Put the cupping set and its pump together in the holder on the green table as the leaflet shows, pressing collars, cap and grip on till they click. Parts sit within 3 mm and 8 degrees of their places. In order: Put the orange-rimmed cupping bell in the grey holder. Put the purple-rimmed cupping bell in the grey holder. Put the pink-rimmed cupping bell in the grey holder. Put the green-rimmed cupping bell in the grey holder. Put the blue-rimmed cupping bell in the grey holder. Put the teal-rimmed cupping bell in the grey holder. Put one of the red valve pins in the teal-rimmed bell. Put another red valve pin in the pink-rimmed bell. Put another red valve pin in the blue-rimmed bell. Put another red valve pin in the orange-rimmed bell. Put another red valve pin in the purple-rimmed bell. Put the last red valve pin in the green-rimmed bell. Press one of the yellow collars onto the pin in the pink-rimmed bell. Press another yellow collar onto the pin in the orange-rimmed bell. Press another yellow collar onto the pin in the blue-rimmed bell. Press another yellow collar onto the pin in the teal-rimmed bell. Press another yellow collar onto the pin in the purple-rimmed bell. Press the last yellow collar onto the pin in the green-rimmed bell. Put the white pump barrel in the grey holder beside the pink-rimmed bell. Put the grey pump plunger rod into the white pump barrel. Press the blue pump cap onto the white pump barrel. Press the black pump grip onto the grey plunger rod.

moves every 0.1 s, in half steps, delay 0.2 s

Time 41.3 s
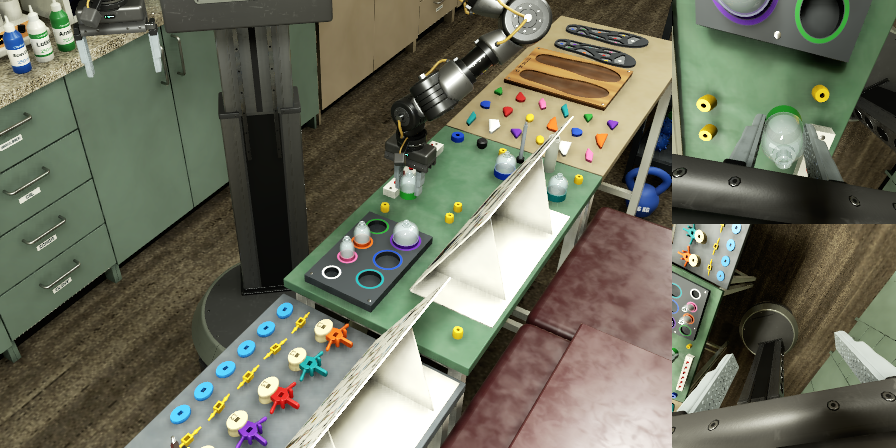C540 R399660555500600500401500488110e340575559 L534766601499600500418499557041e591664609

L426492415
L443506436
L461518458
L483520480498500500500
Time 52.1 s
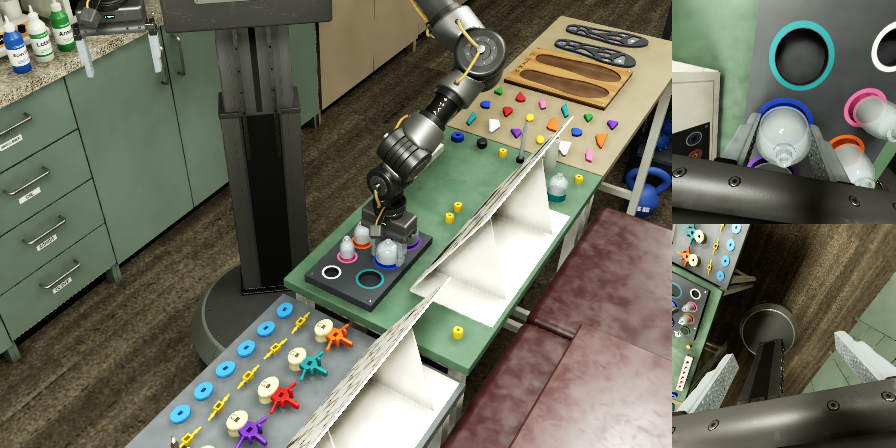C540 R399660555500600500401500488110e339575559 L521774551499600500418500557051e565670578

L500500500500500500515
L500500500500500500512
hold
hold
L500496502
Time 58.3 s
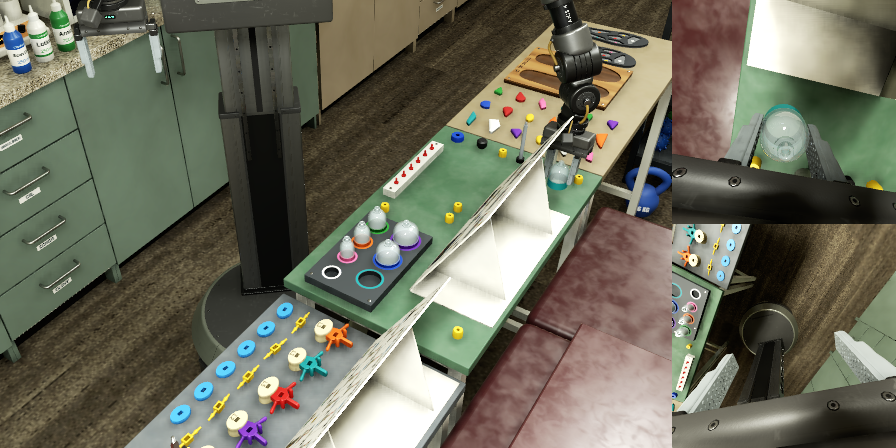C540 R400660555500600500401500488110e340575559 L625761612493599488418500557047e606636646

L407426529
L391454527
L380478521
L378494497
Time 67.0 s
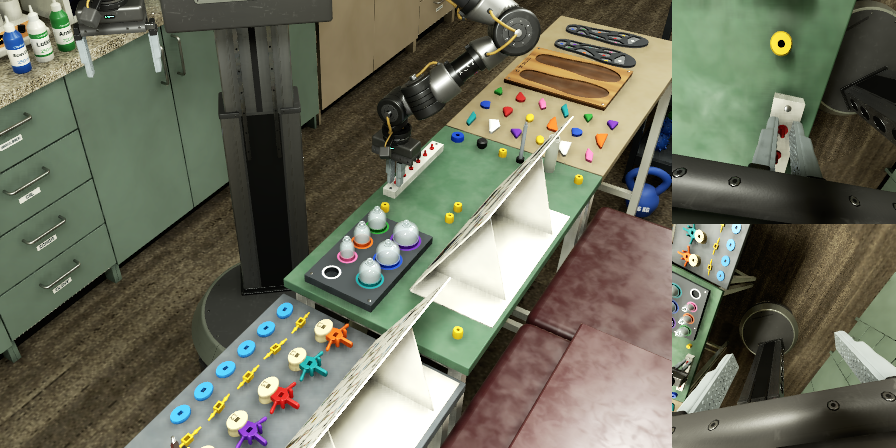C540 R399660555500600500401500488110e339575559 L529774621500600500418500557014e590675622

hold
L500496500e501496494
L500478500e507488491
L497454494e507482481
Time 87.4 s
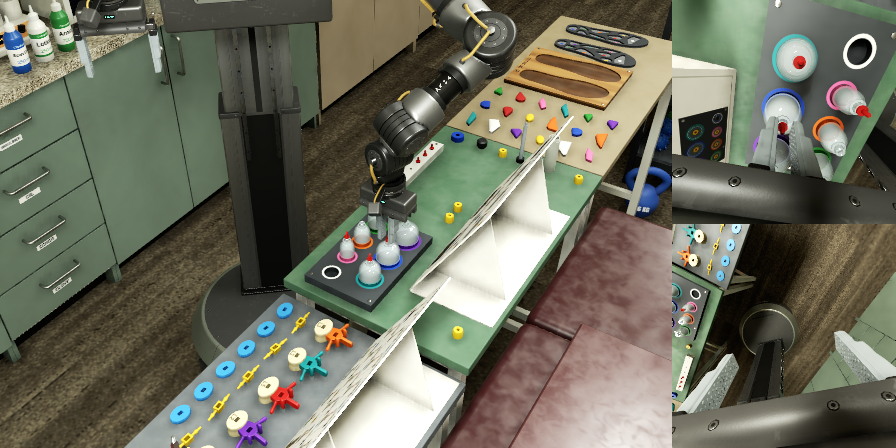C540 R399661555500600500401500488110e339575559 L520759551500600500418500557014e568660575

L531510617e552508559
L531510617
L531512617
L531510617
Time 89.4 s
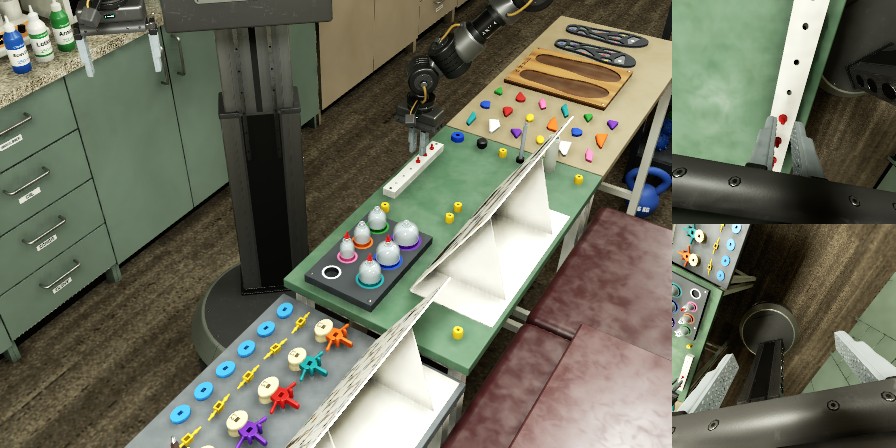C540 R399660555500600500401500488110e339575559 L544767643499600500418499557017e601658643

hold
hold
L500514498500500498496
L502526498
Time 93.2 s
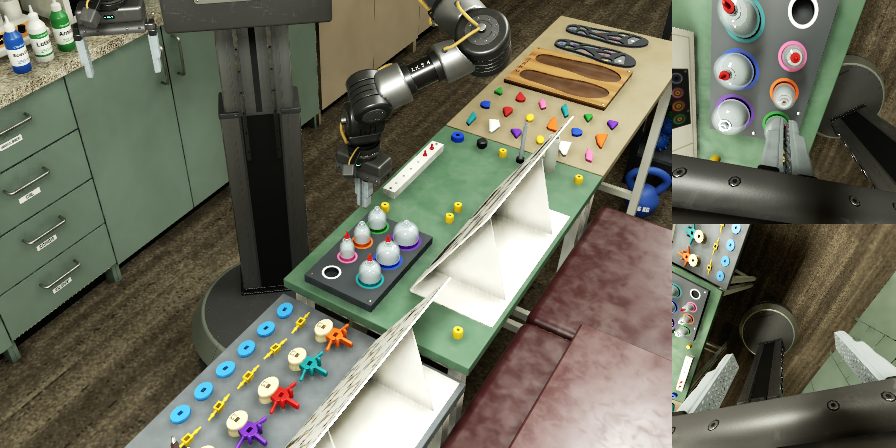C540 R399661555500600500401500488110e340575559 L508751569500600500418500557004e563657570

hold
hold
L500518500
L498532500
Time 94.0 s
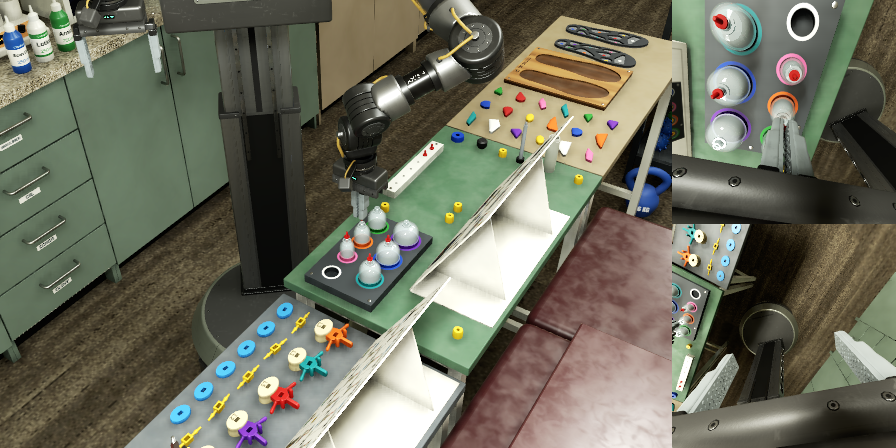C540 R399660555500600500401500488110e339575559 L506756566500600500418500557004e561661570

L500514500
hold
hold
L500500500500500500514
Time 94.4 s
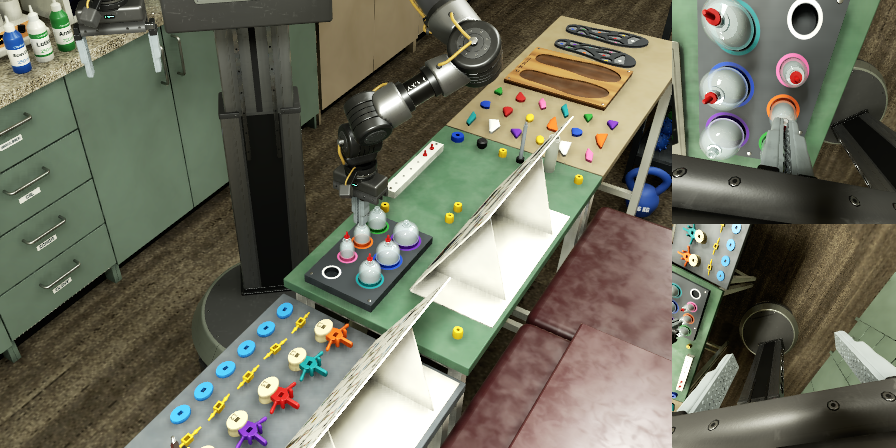C540 R399660555500600500401500488110e339575559 L506760566500600500418500557004e561663571

L500500500500500500511
hold
hold
L500496502
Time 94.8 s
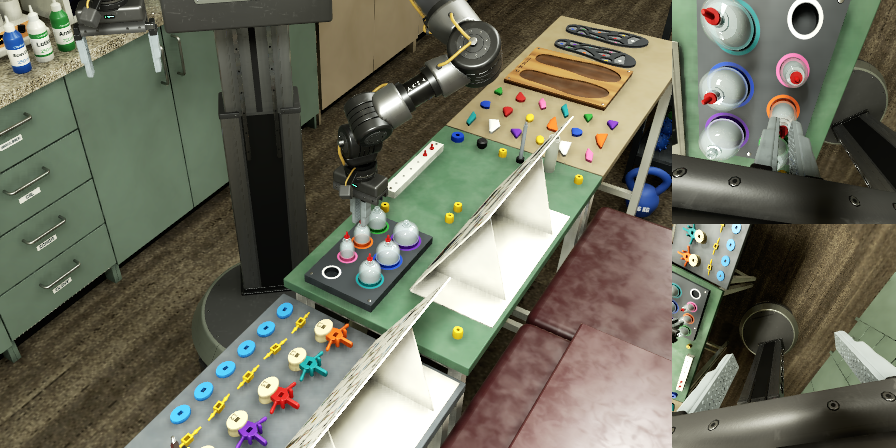C540 R399660555500600500401500488110e339575559 L506760566500600500418500557018e561663571

L504482510
L512468522
L527474553
L543492582500500500503
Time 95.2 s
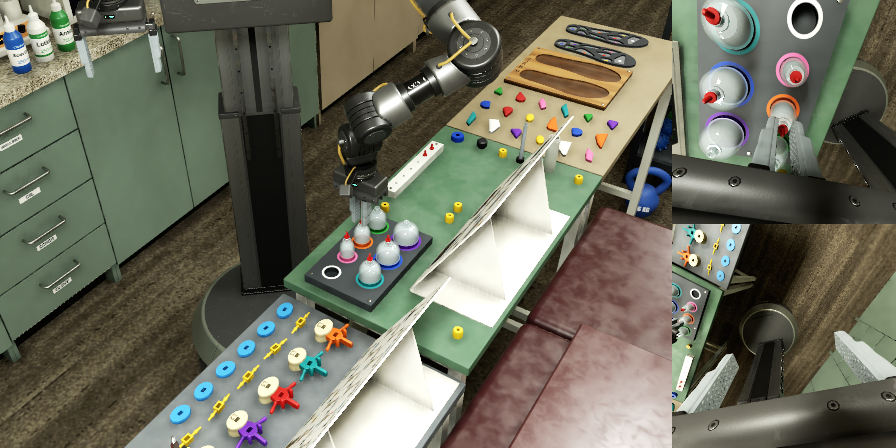C540 R399660555500600500401500488110e339575559 L506759567500600500418500557015e561663571

L553506603e557510554
L555510607
L553510607
L553512607
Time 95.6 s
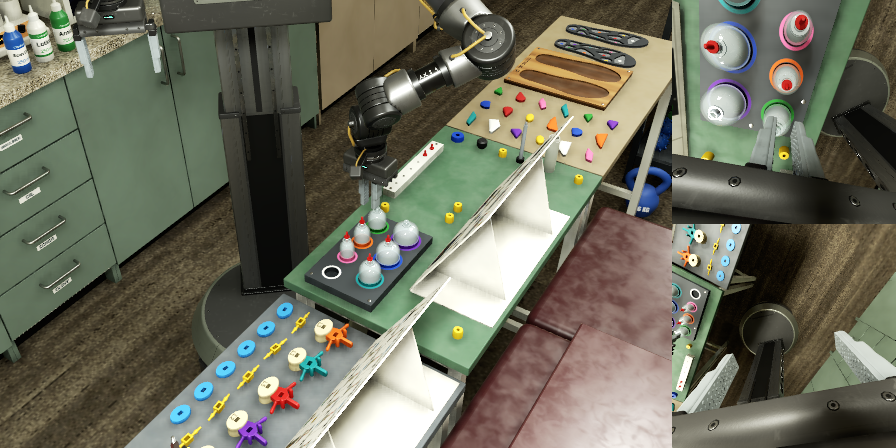C540 R399661555500600500401500488110e339575559 L513757579500600500418500557018e570663578

L553510607
L553510607
L553510607
L554512609e567488627
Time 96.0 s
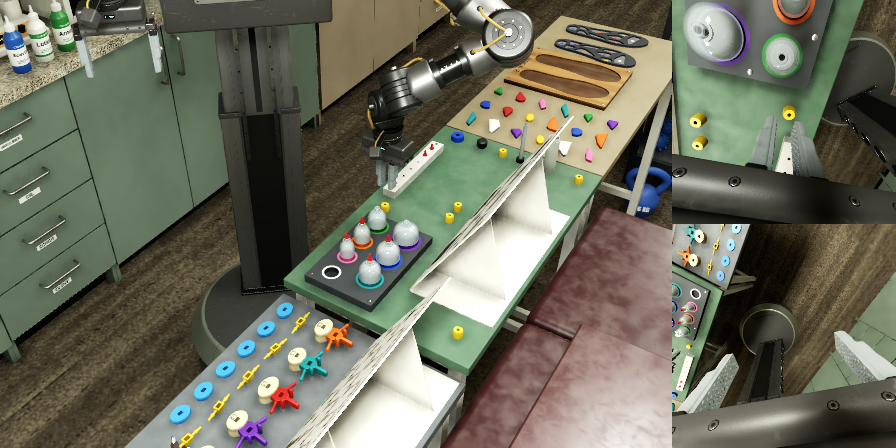C540 R399660555500600500401500488110e339575559 L523759599500600500418500557018e582665593

L551512607
L551510607
L551510607500500502500
L553510605
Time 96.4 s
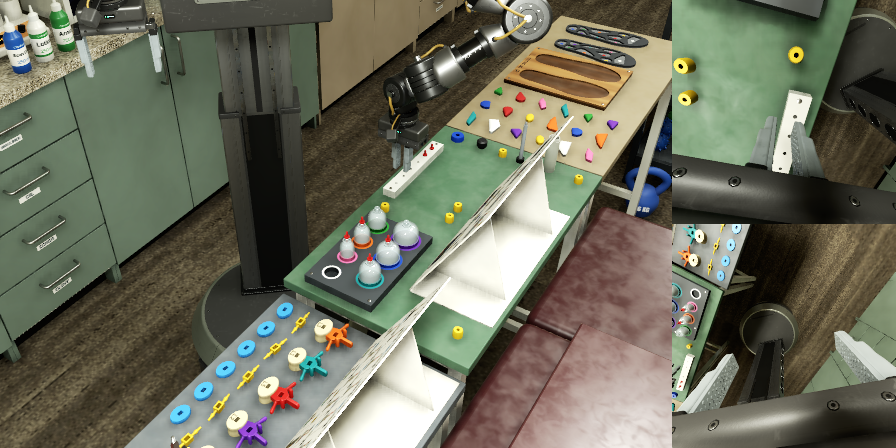C540 R400660555500600500401500488110e339575559 L533761619500600500418500557018e594664615

L553510603
L552512599
L540520577
L526528549
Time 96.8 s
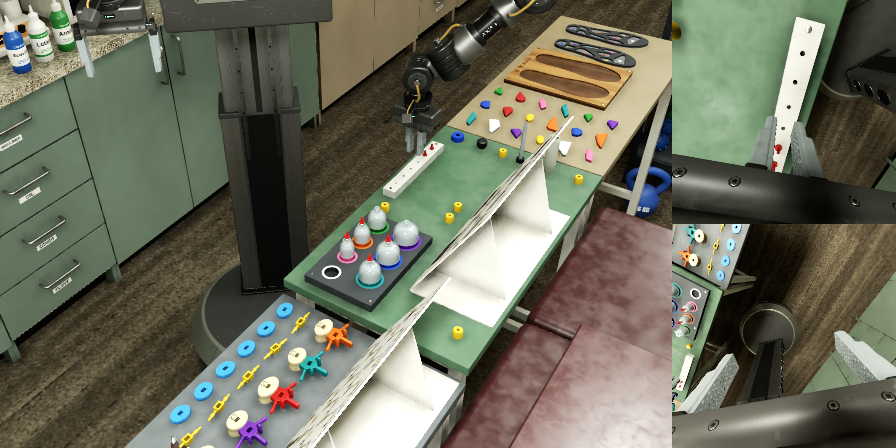C540 R399660555500600500401500488110e339575559 L543763639500600501418500557018e601656640

L511524520
hold
L500502500
hold
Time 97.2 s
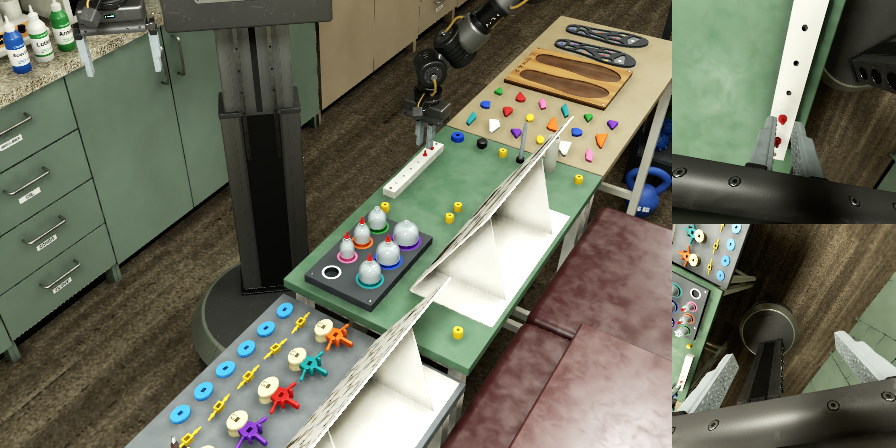C540 R399660555500600500401500488110e339575559 L550767650499600500418500557018e602655647

hold
L500514500500500500496
L500526500
L500534498
L498530498e490526485
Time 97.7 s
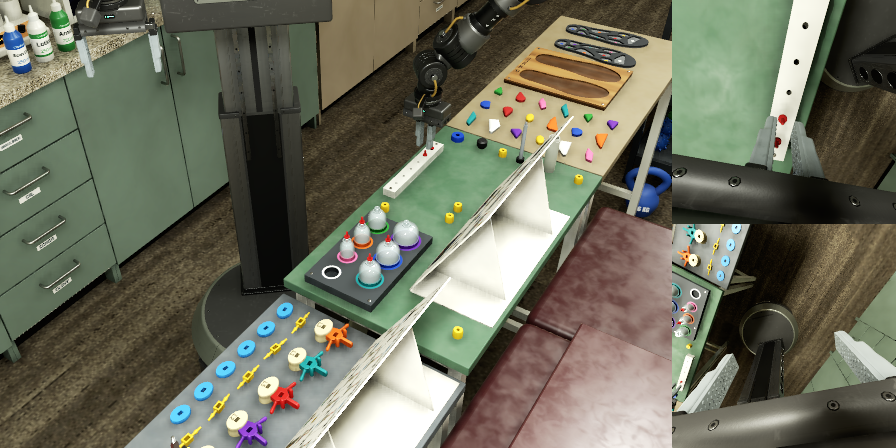C540 R399660555500600500401500488110e339575559 L550768651499600500418500557018e602655647

L500522500
L500514500
hold
hold
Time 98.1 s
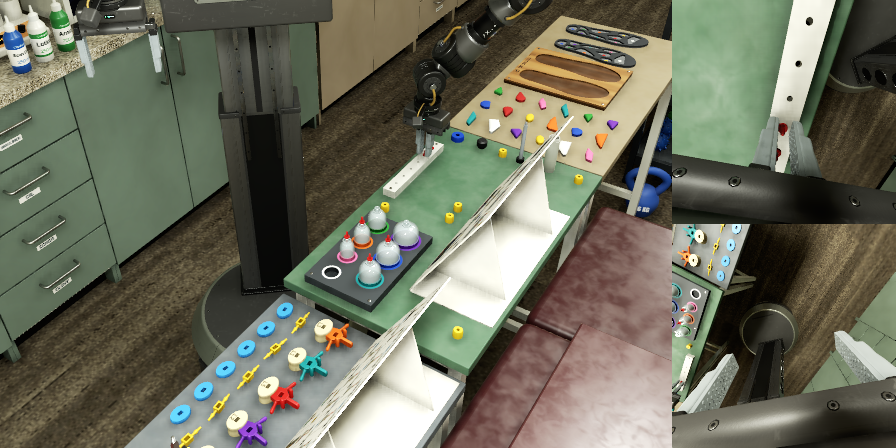C540 R399660555500600500401500488110e339575559 L549774650499600500418499557014e600660645

hold
L500500500500500500486
hold
hold
hold
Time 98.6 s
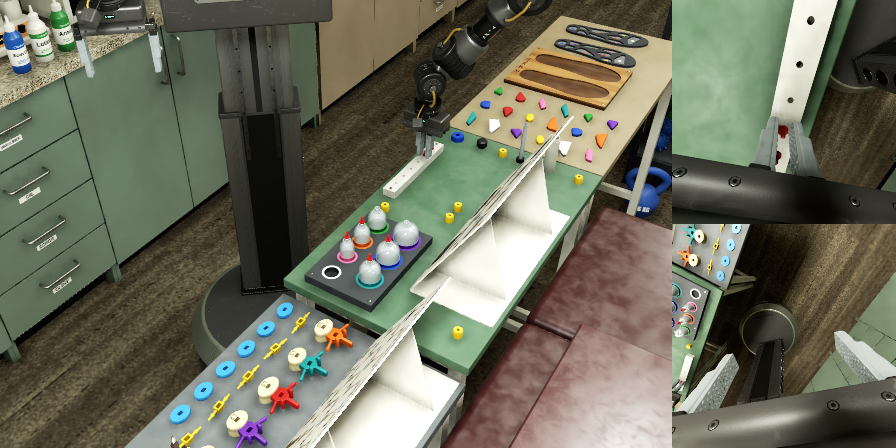C540 R399660555500600500401500488110e339575559 L550774650499600500418500557014e600661644

L500502500
hold
L500488498
L499466496
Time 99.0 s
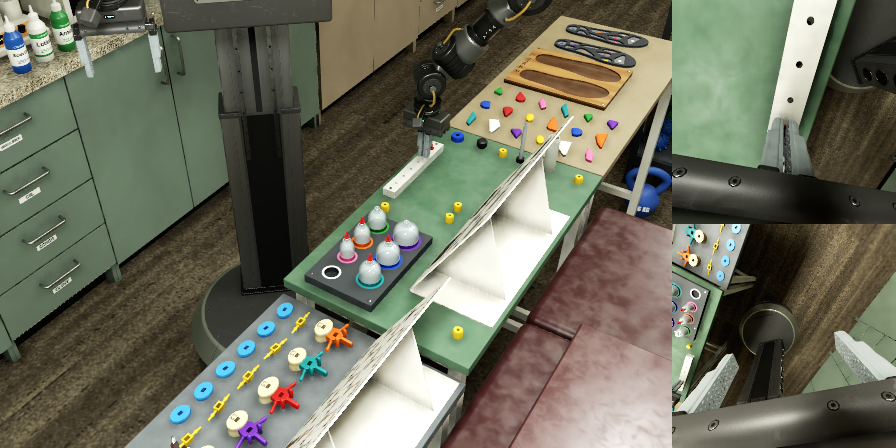C540 R399660555500600500401500488110e339575559 L550774650499600500418500557004e600660644

L494452473
L484454436
L476462400
L475468382
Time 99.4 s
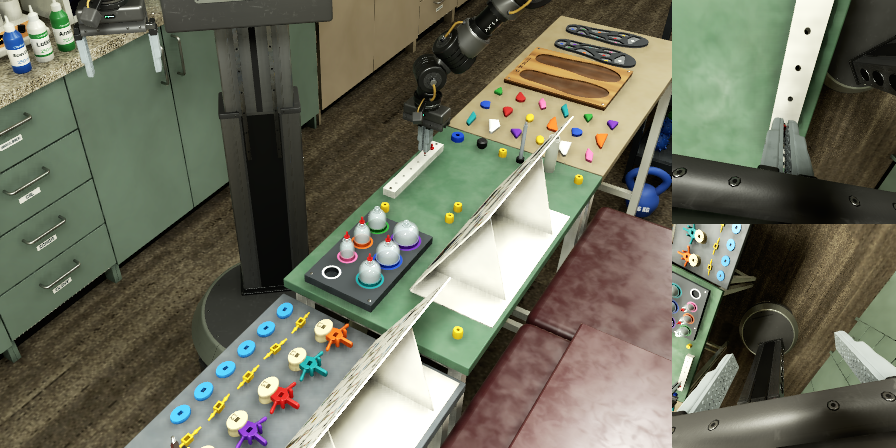C540 R399660555500600500401500488110e339575559 L549768648499600500418500557004e601657645

L474472376e489512407
L474472376e483514389
L475472378502500498500
L477472378
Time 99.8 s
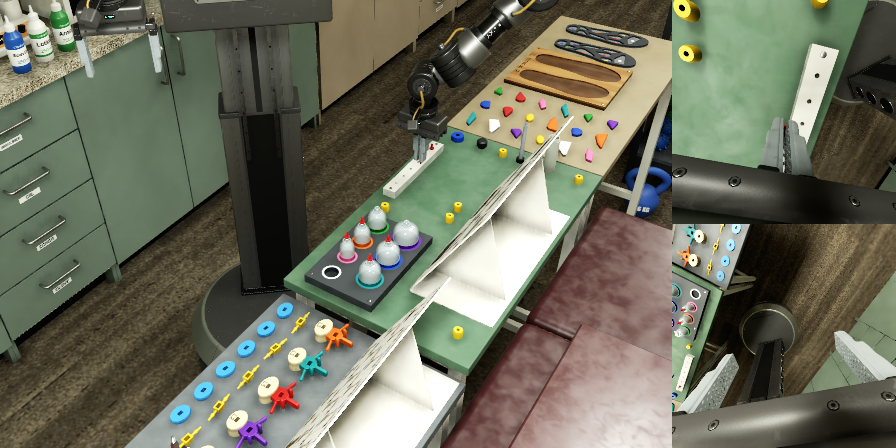C540 R399661555500600500401500488110e340575559 L544762626499600499418499557004e601656635

L474472376
L475472378
L473472379
L473474379e458484403
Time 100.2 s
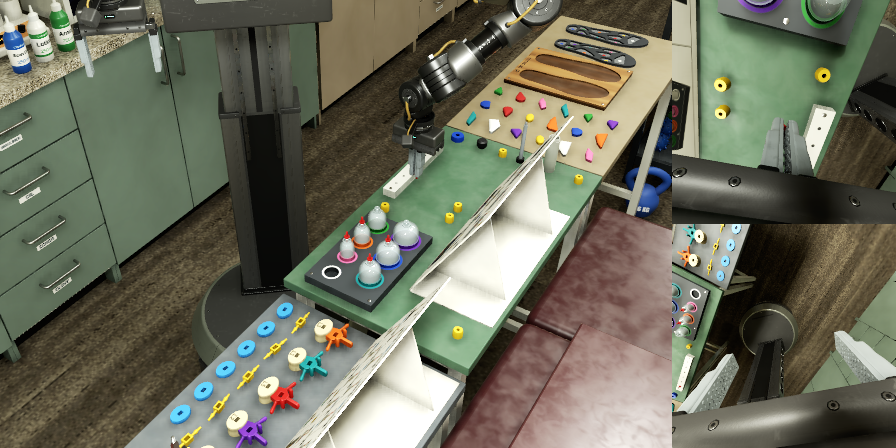C540 R399660555500600500401500488110e340575559 L539757603499600500418499557004e596658614

L473474379e455480408
L473472379
L475482395
L481502420
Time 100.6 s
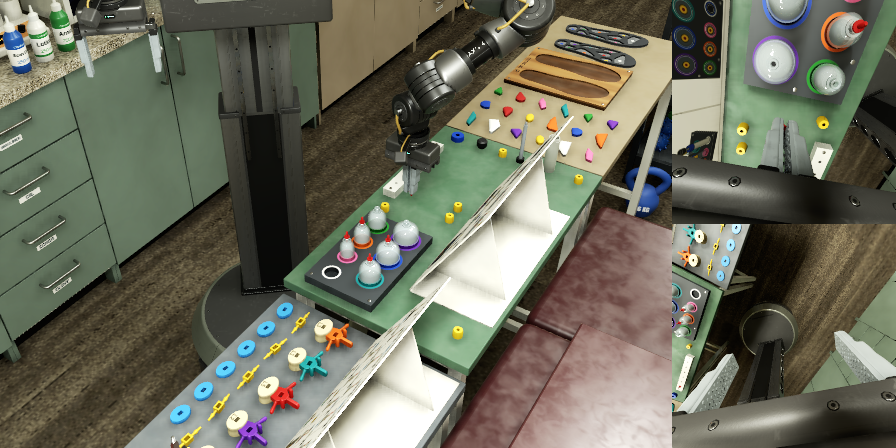C540 R399660555500600500401500488110e339575559 L534752580499600500418499557004e589655596

L489514453
L495512481
hold
hold
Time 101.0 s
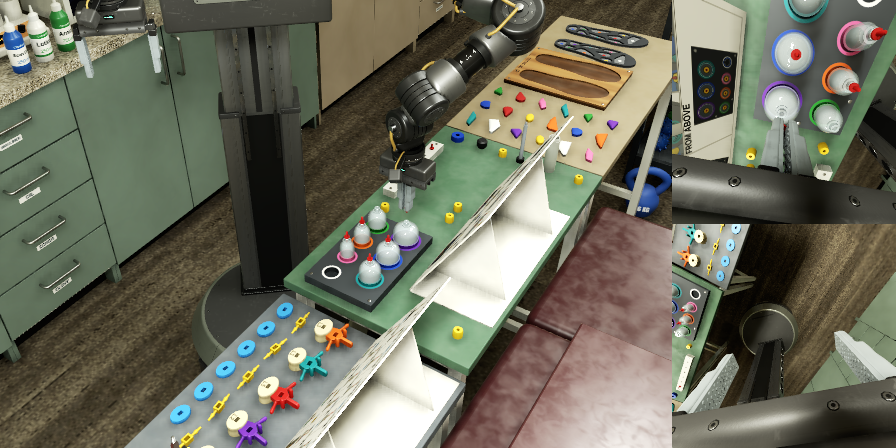C540 R399661555500600500401500488110e339575559 L531752567500600501418499557004e582654586

hold
L500516500
L502532498
L502538500
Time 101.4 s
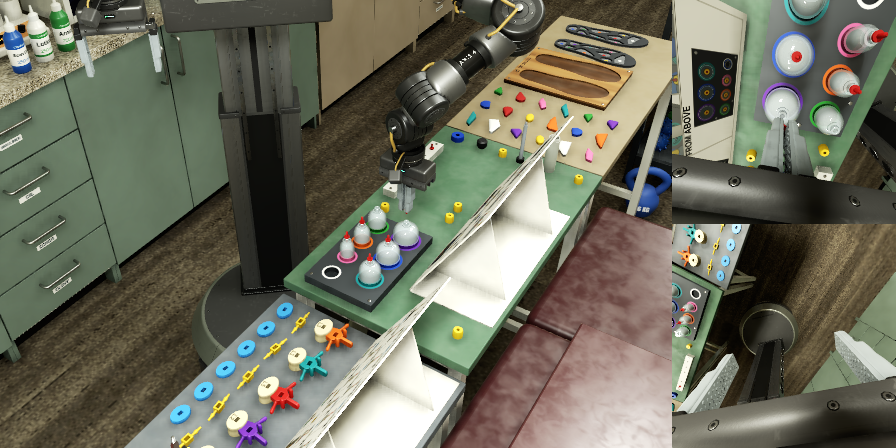C540 R399660555500600500401500488110e339575559 L531752567499600500418500557004e582655586

L502528500
L500522502
L500520500
hold
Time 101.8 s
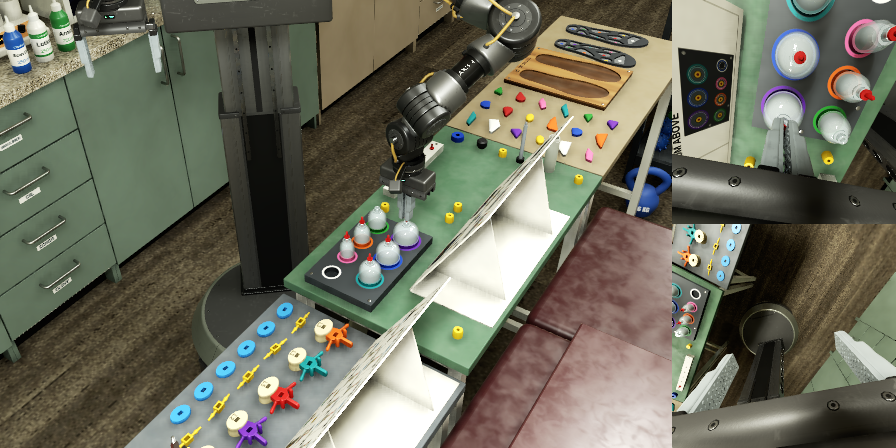C540 R399660555500600500401500488110e339575559 L531758566500600500418500557004e581658586

L500506500
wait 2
L500500500500500500515
L500500500500500500511
hold
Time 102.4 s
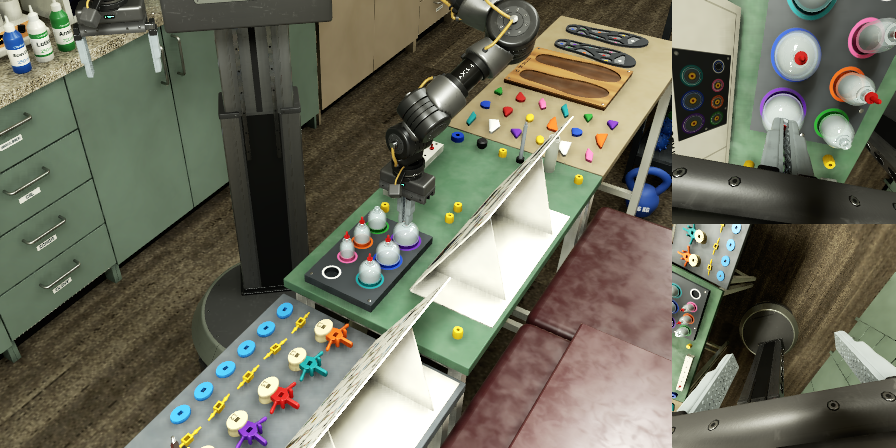C540 R399660555500600500401500488110e339575559 L531760566500600500418500557004e580660587

hold
L500498502
L502482510
L506468523
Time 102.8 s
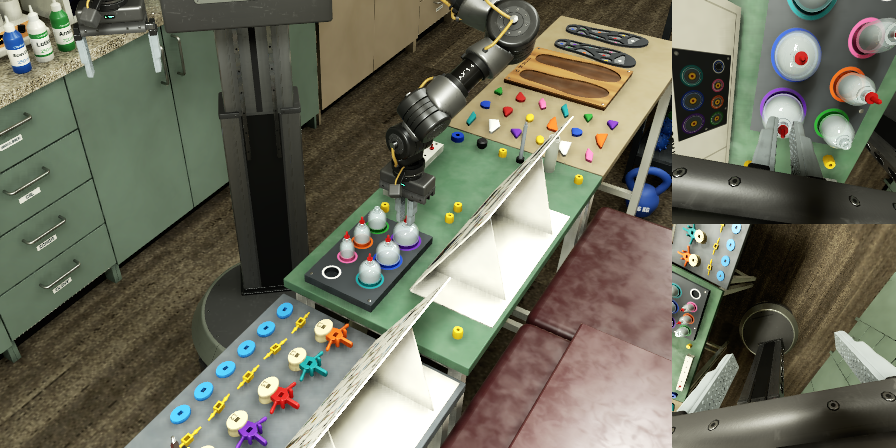C540 R399660555500600500401500488110e339575559 L531760566500600500418500557015e580660587

L515472556e529482528
L522492590500500500503e540492550
L528506611e545502568
L531510619e545506580
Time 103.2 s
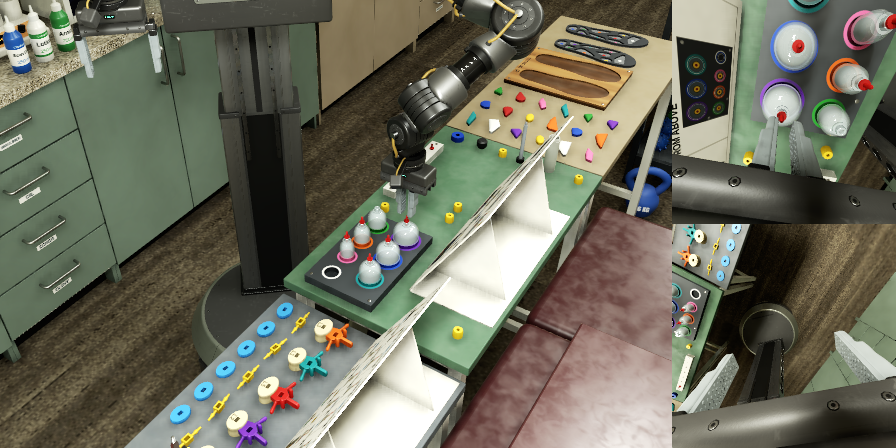C540 R399661555500600500401500488110e339575559 L532756571500600500418500557015e583657589

L531510619e544504584
L529512617e542500588
L528512615
L528510615
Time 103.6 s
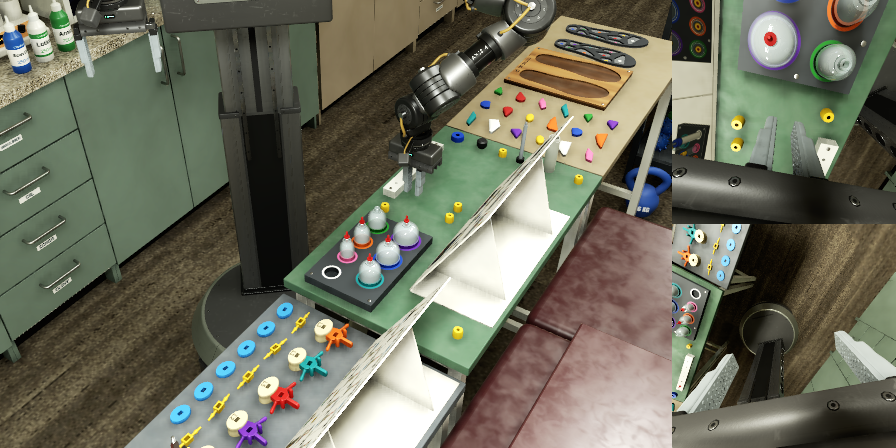C540 R399660555500600500401500488110e339575559 L538758592500600500418500557018e591658603

L528510615
L528510615
L529512617
L529510617
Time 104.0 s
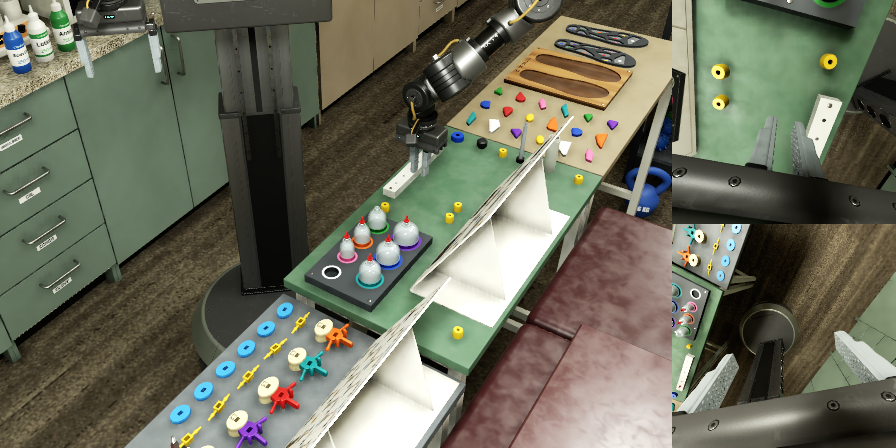C540 R399660555500600500401500488110e339575559 L543760613500600500418500557018e599657621

L528510615
L528510615
L528510613
L527512609
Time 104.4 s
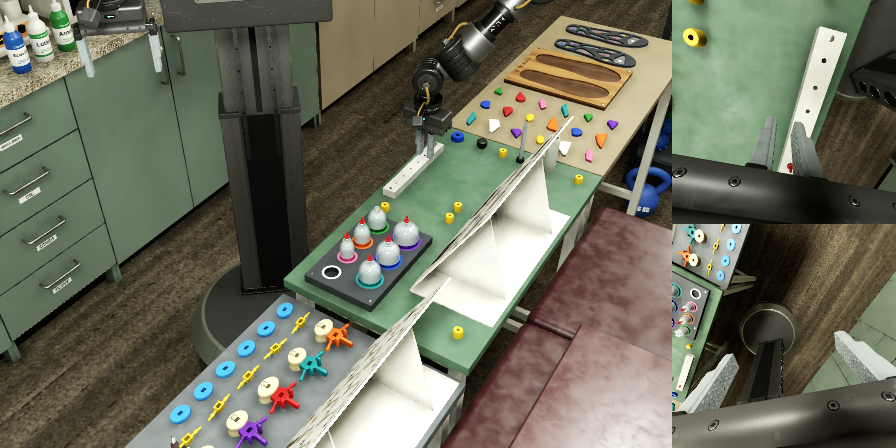C540 R399660555500600500401500488110e339575559 L548762635500600500418500557018e603652640

L521520584e498506525
L515528554
L505524521
L501512508
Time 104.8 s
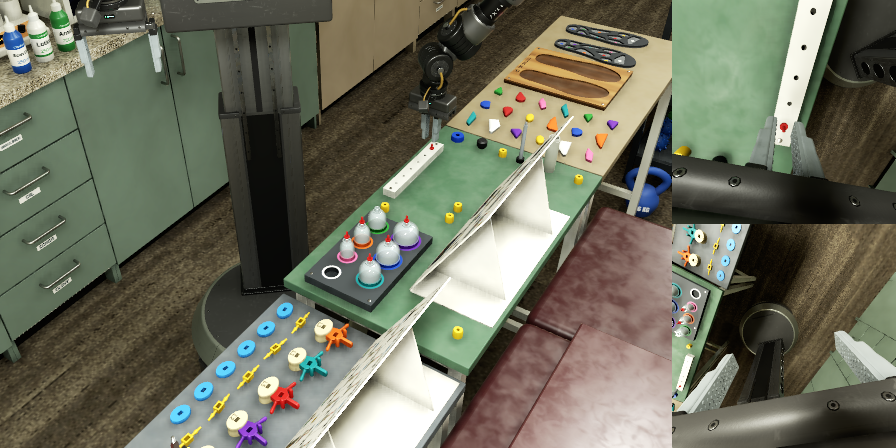C540 R399660555500600500401500488110e339575559 L554764655500600501418500557018e603650650

hold
hold
hold
L500512500500500500496
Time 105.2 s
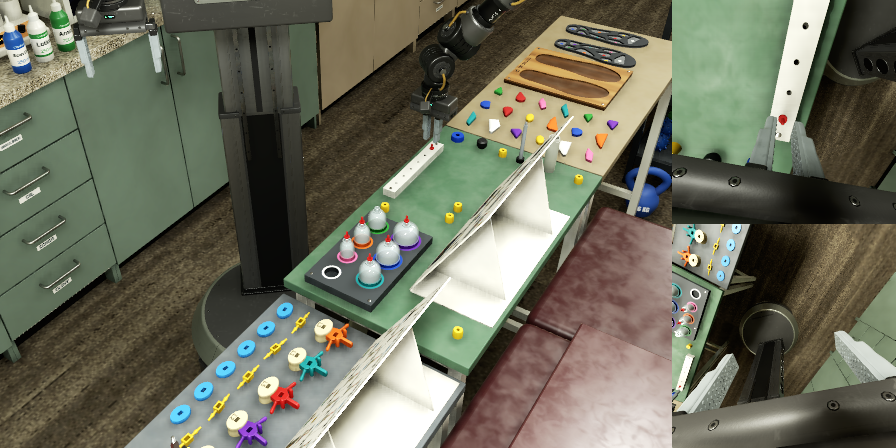C540 R399660555500600500401500488110e339575559 L555767658500600500418500557018e603653649

L500526498
L500534498
L500532498
L500522500
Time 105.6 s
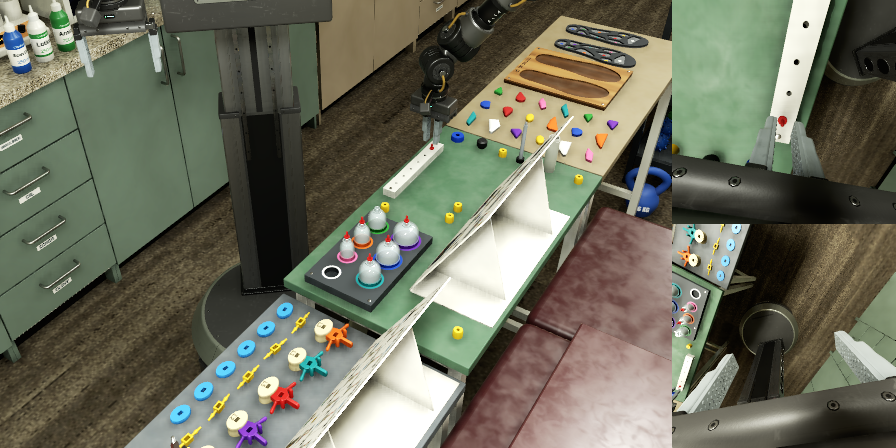C540 R399660555500600500401500488110e339575559 L555769658500600500418500557013e602654649

L500514500
hold
hold
hold
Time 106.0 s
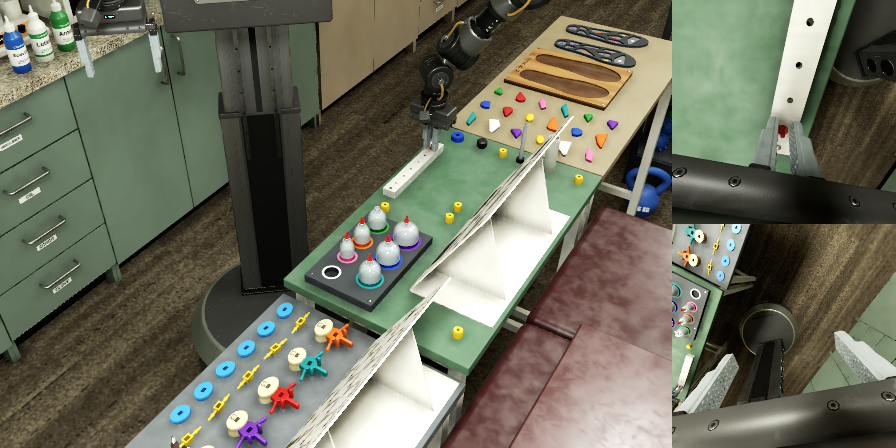C540 R399660555500600500401500488110e339575559 L555774658500600500418500557014e601658648

L498500500500500500486
hold
hold
hold
L500488500
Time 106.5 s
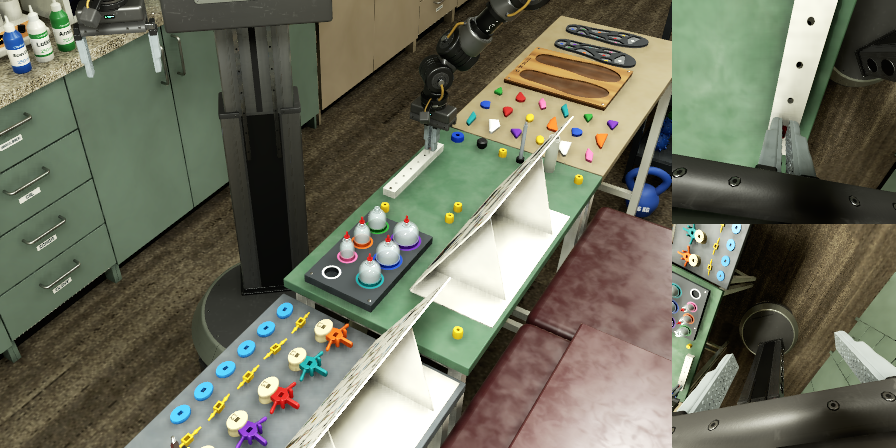C540 R399660555500600500401500488110e339575559 L555774658500600500418500557004e601658648

L499464496
L488450474
L468452438
L452462404
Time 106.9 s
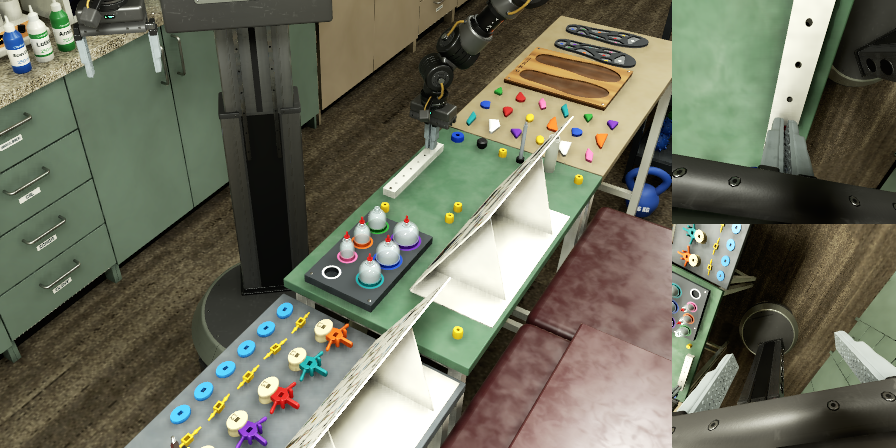C540 R399660555500600500401500488110e339575559 L555772657500600500418500557003e601656648

L446468387
L443472383e491524416
L444474387e481534392
L443474385e468538363
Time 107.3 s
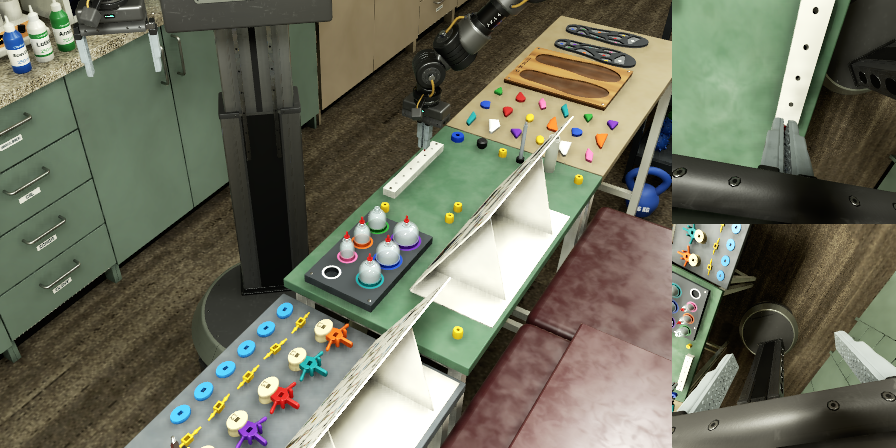C540 R399660555500600500401500488110e339575559 L547764643500600500418500557003e602654643

L446474387e456536347
L447472383e441526333
L447472385e432514337
L447472385e425498348
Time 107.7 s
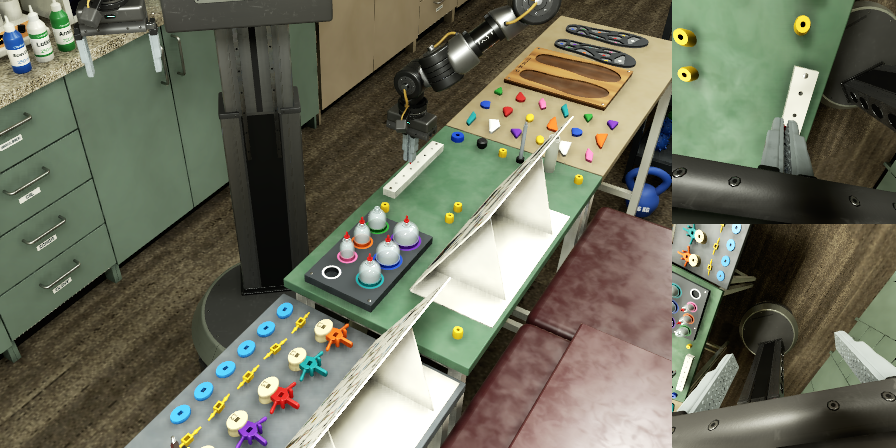C540 R400660555500600500401500488110e340575559 L536759622499600499418499557003e597660621

L444474387e424488362
L444474389
L444474389
L450482401
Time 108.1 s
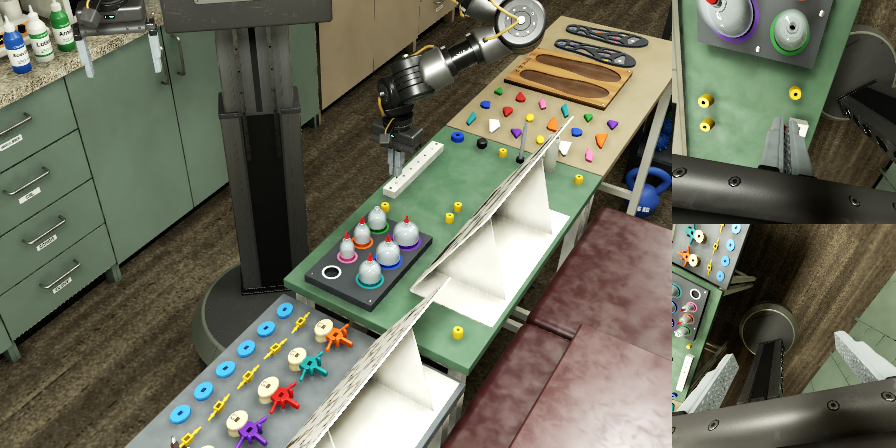C540 R399660555500600500401500488110e340575559 L526753600499600500418499557003e585661593

L460502423
L477514455
hold
L497504496498500500500
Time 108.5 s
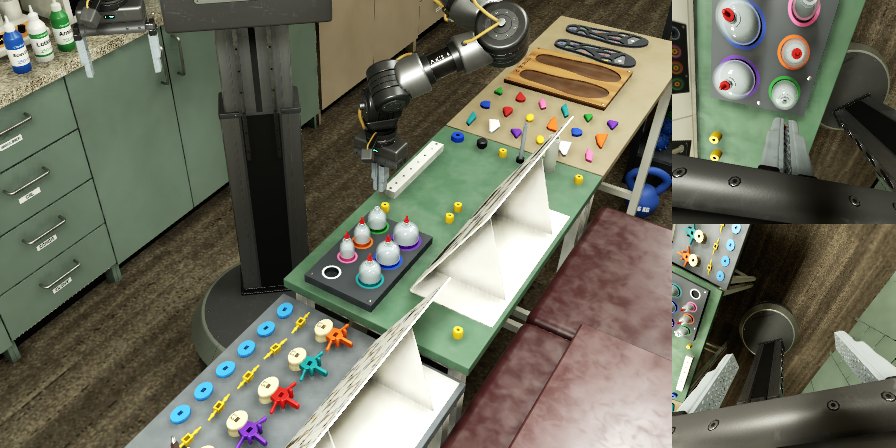C540 R399661555500600500401500488110e339575559 L517750582500600500418499557003e573657578

hold
hold
L500516502
L500532500
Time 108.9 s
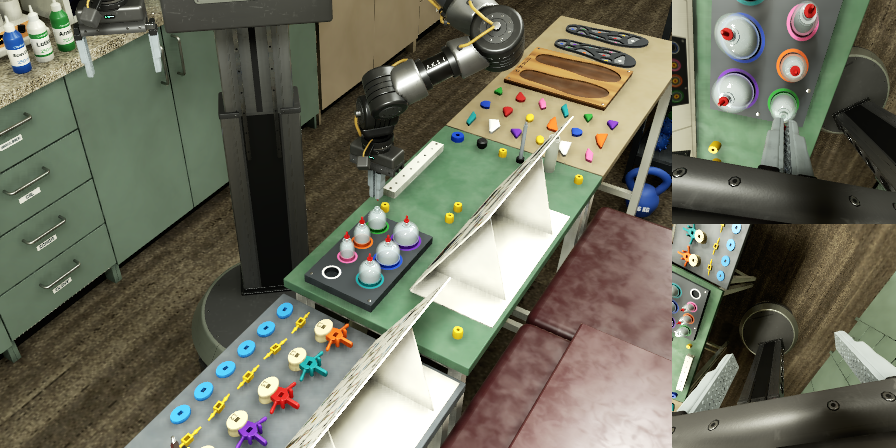C540 R399660555500600500401500488110e339575559 L515752579499600500418500557003e572658577

L500538502
L500528500
L500522500
L500520500
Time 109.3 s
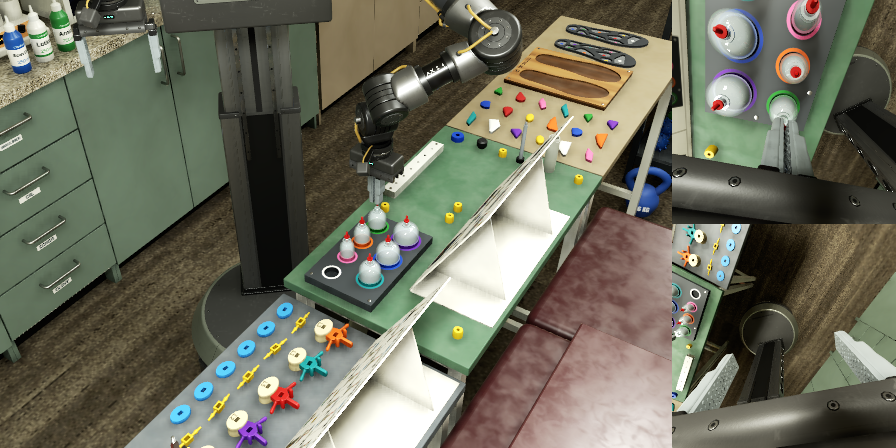C540 R399661555500600500401500488110e339575559 L515757579500600500418500557003e571661579

hold
L500506500
hold
hold
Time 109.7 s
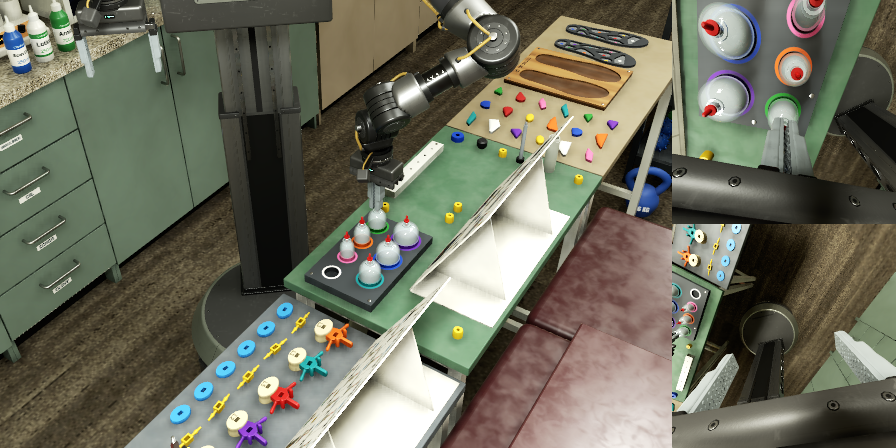C540 R399660555500600500401500488110e339575559 L515760579500600500418500557003e571664580

L500500500500500500515
L500500500500500500511
hold
hold
L500496502
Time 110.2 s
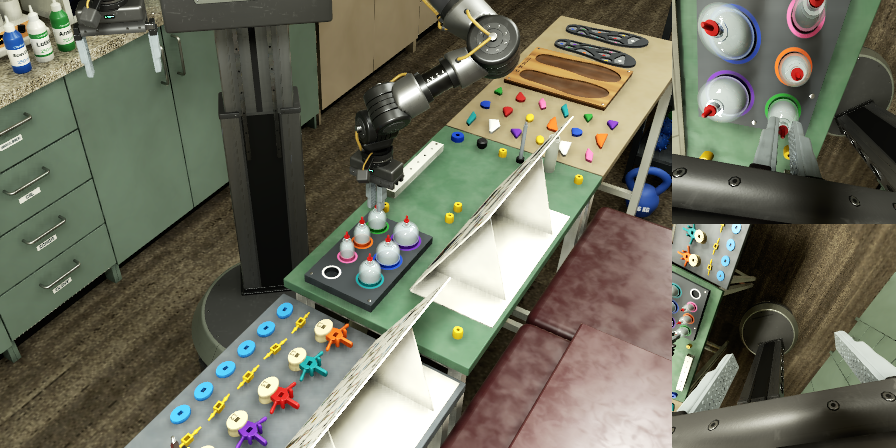C540 R399660555500600500401500488110e339575559 L515760579500600500418500557014e571664580

L501480506
L504466515500500500522e507476493
L513470544
L522490575
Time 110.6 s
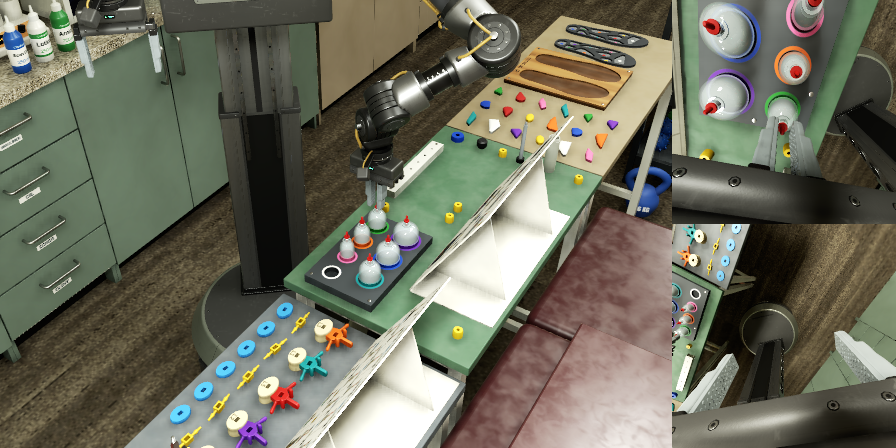C540 R399660555500600500401500488110e339575559 L515758580500600500418500557014e571663580

L527516593
L526534589
L519554568
L514566548
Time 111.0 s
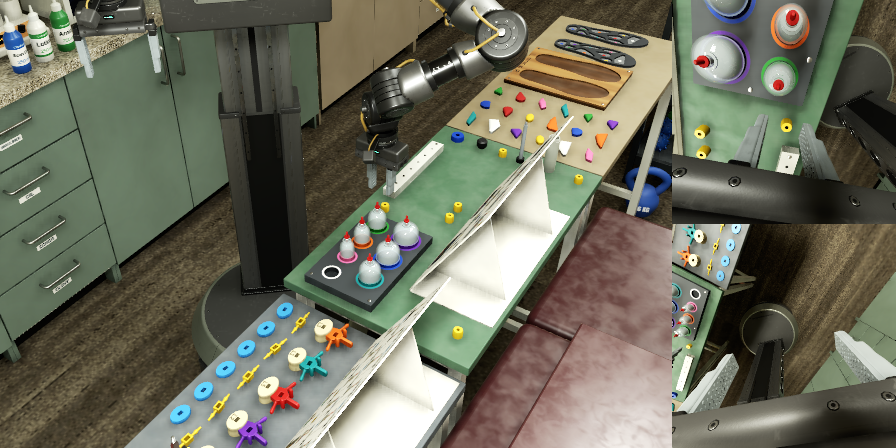C540 R399661555500600500401500488110e339575559 L519757593500600500418500557036e576663584

L508568527
L504556514e502526526
L500534502e498514511
hold
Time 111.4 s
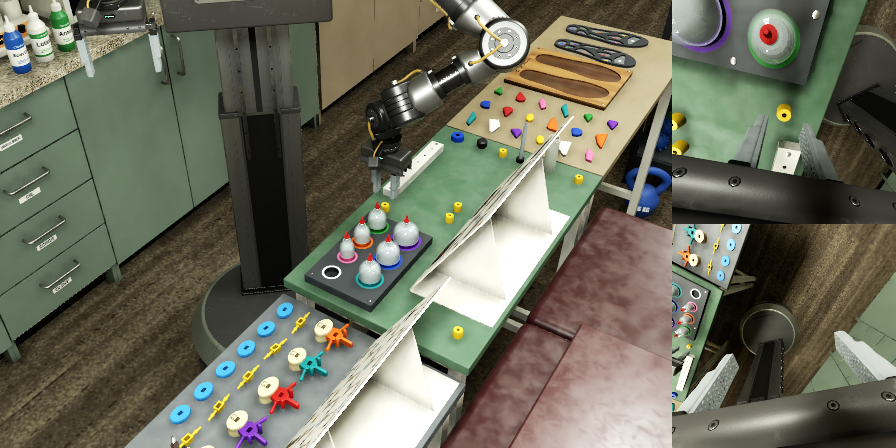C540 R399660555500600500401500488110e339575559 L522769601500600500418500557036e580671595

hold
hold
L500514502500500500493
L500530500
L500538502
